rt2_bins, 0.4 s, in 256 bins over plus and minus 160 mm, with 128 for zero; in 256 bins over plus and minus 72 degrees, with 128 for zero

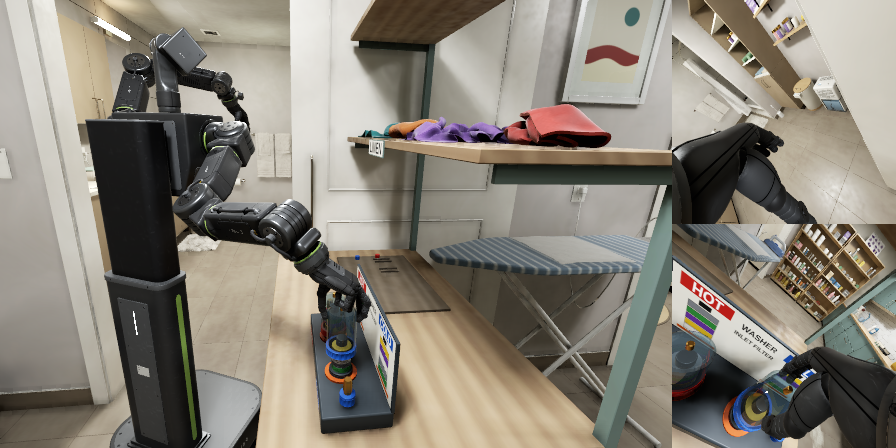R -262 -650 165, 0 0 -100, 31 -95 0, 51, tips 13 11 105, 20 75 107, 6 73 105, -9 35 47, -18 35 43. L 472 32 493, 0 0 -100, -100 0 0, 81, tips 13 10 103, 18 -89 104, 3 -90 105, -11 -90 102, -24 -88 86. Base. Camera -781 -802 493, 92 29 -27, 31 -95 2

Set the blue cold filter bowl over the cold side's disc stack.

0 128 128 109 128 128 128 141 128 128 128 128 128 128 128 128 128 128 128 128 128 128 128 128 128 128 128 128 128 0 128 128 128 128 128 128 128 128 128 128 128 128 128 128 128 128 128 128
